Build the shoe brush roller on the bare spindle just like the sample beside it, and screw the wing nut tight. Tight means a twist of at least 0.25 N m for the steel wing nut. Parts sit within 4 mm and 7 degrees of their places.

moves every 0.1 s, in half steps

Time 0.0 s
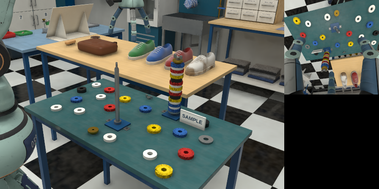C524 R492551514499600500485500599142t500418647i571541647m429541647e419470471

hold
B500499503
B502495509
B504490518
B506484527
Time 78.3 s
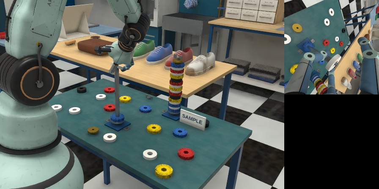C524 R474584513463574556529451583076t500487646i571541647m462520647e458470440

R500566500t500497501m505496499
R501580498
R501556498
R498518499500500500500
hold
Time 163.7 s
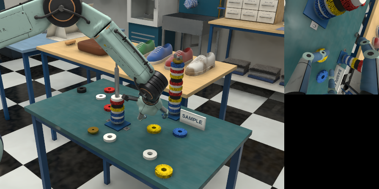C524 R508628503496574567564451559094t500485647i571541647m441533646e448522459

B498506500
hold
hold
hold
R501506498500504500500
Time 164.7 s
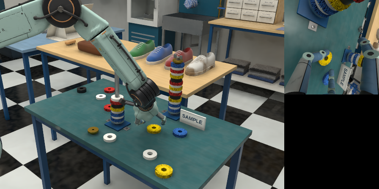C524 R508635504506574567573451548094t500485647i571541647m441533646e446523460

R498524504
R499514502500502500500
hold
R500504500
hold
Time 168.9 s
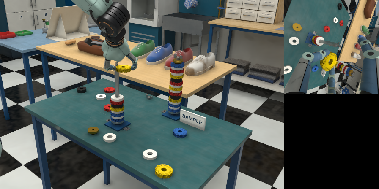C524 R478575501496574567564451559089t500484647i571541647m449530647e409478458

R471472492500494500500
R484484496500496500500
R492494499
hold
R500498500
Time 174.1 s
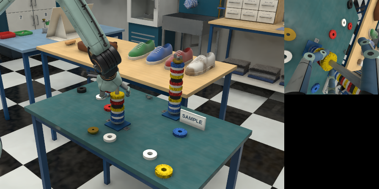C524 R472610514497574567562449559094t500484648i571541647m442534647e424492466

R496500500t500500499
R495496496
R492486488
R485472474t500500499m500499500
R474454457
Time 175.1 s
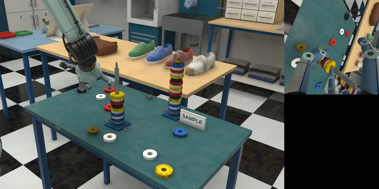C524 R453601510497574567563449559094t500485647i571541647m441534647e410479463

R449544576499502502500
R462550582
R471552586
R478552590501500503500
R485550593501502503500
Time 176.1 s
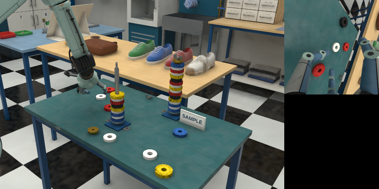C524 R444627559495574567565452558094t500485647i571541647m441534647e417500494

R507548594500502500500
R507546587500502500500
R506538574
R508530555
R507518535
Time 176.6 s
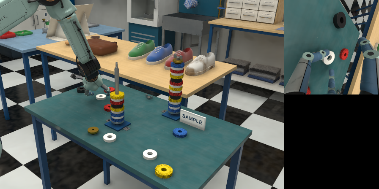C524 R445638579496575566566452558094t500485647i571541647m441534647e418514506

R503508519
R503504510
R502502505
hold
hold
R503508503
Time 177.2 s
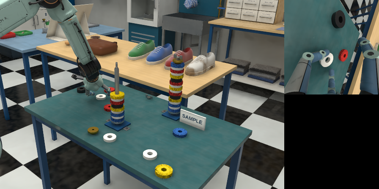C524 R445639581496575567566452558094t500485647i571541647m441534647e418516508

R506516507
R505522504
R502520501
R502512501
R500506500
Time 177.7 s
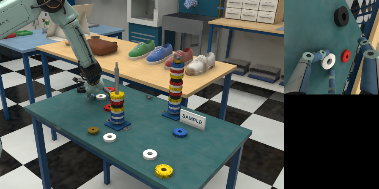C524 R446643581496574567566451558093t500485647i571541647m443535647e419520509

Rm498497500
Rm496496499
Rm506492500
Rm515488501
hold
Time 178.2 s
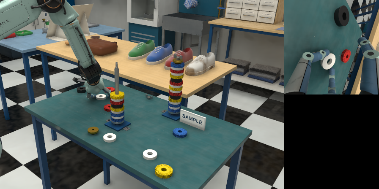C524 R447643582497574567565451558087t500485646i571541647m452529647e419520509

hold
Rm506493500
Rm507493500
Rt500501500m508492499
Rm508492499
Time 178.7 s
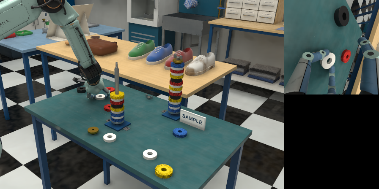C524 R446643582496574567566452558083t500484647i571541647m457526647e419520509

hold
Rt500502500
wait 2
R501488498t500502499
R502470494
R505442483t500501499
R511420468t500503498
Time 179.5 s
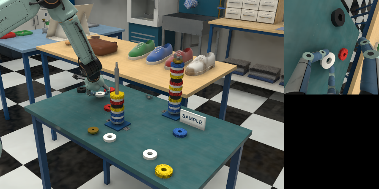C524 R447636580496574567566452558083t500483647i571541647m457525647e418514506

R517410453t500504497
R519410443t500507497
R521416437t500508497
R526416433t500509497
R529418430
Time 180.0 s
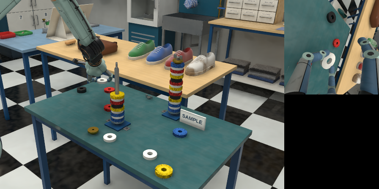C524 R453613564496574567566451558082t500486646i571541647m456525647e414495492

R526420431
R527420429
R529420430
R529420430
R528420432
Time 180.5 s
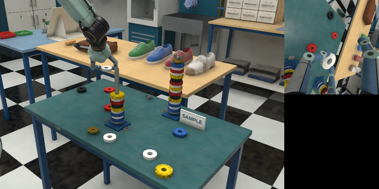C524 R460591546496574567566452558082t500487645i571541647m455526647e408482477

R529420430
R529424430
R532432422
R533446419
R533468425
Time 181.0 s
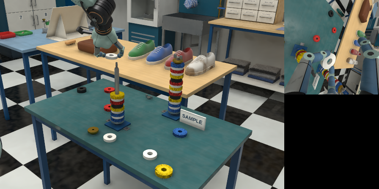C524 R468572525496574567566452558082t500487645i571541647m455526647e402475466

R530488439
R521502459
R514504477
R506504490
R502502494
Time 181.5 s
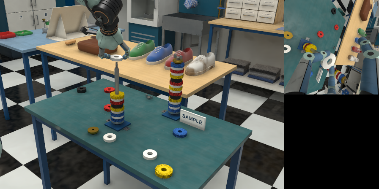C524 R473571515496574567566452558082t500487645i571541647m455526647e404476462

hold
hold
hold
R500504500499496497500
R500508500498494495500
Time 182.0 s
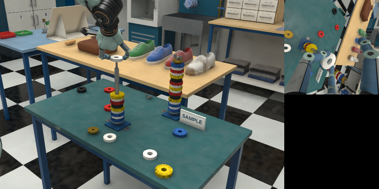C524 R473571515495575566565451559082t500487645i571541647m455526647e404476462

R500516500499492493500
R499524497497490490500
R499534497
R498542499
R500538500
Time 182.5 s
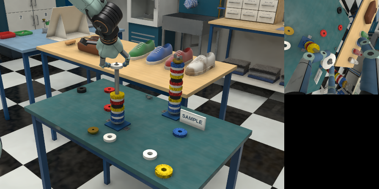C524 R473580515496576565559449563082t500487645i571541647m455526647e408478463

R500528500
R500528500
R500534500
R500552500
R501570498
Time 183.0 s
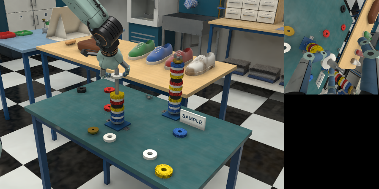C524 R473591515496576565559449563082t500487645i571541647m455526647e413482464

R503580499
R500578500
R498558499
R496538498
R496518500
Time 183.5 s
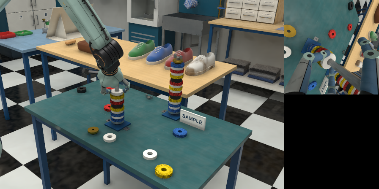C524 R473607514496576565559449563082t500487645i571541647m455526647e422490466

hold
hold
Rt500495502m490506500
R500500500t500492503m484509498
Rt500490503m484509497
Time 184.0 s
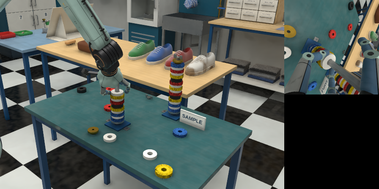C524 R473607515496576565559449563093t500482647i571541647m444532647e423490467

R500500500500498500500t500494502m489506498
Rt500502499m498501500
Rt500505498m502499501
Rm504498501
Rt500503499
hold
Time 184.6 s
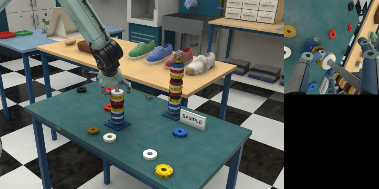C524 R472607515496576565558449563095t500483647i571541647m441534646e423490467

Rt500501500
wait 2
R497490490
R492478477500502500500
R475460461
R457452452500504500500
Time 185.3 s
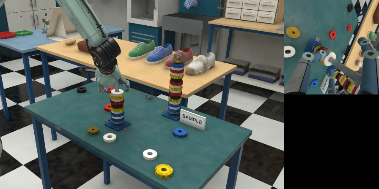C524 R471604511496576565559449563094t500485646i571541647m442534646e419486464

R437464463499506502500
R421486487501508503500
R419516523501510503500
R425540551501514503500
R447554571500518504500
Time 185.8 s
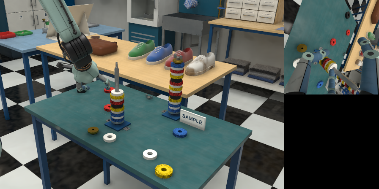C524 R451602511502575566565449556094t500485646i571541647m442534646e408478465

R468558582500522504500
R493560586501526503500
R510564586501528503500
R522564583502526501500
R529568581502526501500
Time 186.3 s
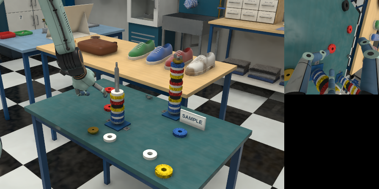C524 R450619533515575564578451539094t500485646i571541647m442534646e414489481

R532570580502524501500
R532570576503518499500
R528560563503512499500
R521548550503508499500
R514532534
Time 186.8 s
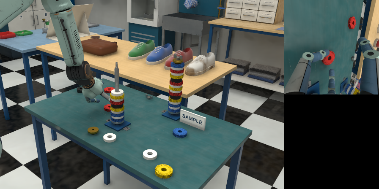C524 R457636551523575562583451527094t500485646i571541647m442534646e420505497

R511518522
R507508509500502500500
R505504504
hold
hold
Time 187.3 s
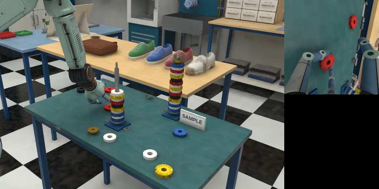C524 R458638554524575562583451526094t500485646i571541647m442534646e421509499

hold
R509506499
R516514498
R513522499
R506522500
R502514501
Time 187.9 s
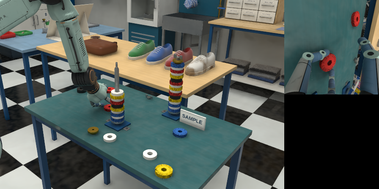C524 R461642554524574562583451526094t500485646i571541647m442534646e424512499

R500506500
Rm499498500
Rm498497501
Rm508492501
Rm514488501
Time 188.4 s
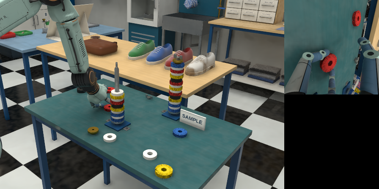C524 R461643554525574562583451526091t500485646i571541647m446533647e424513500

R500502500
Rm509491501
hold
Rt500503500
Rt500504499
Rt500505499
Rt500505498
Rt500505497
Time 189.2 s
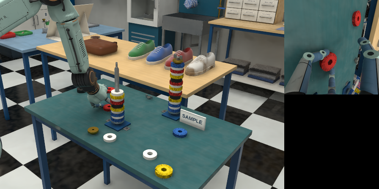C524 R461643554524574562583451526089t500484647i571541647m449531647e424513499

hold
hold
hold
R500488500
R501470498
